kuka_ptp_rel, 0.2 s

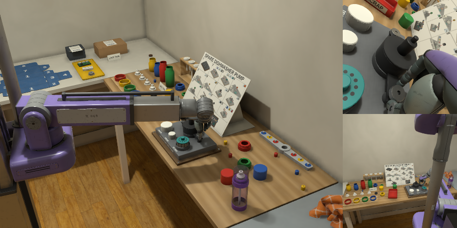R joints 12 86 158 37 -84 -89, 690 -15 915, 0 0 -100, 28 96 0, 8, tips 15 28 122, 15 67 123, 6 36 87, -8 32 79, -18 32 70. Torso joints 662. Base. Camera 207 -1366 1856, 22 84 -50, 96 -28 -5

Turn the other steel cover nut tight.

PTP_REL {A1 0.06, A2 0.01, A3 1.3, A4 0.15, A5 -0.36, A6 -0.60}
GRIP(0.0)
SET_thumb({thumb_x 0.1, thumb_y 2.0, thumb_z -0.8})
SET_index({index_x 0.9, index_y -6.0, index_z 0.1})
SET_middle({middle_x 0.1, middle_y 0.0, middle_z -1.1})
SET_ring({ring_x 0.0, ring_y -0.9, ring_z -0.8})
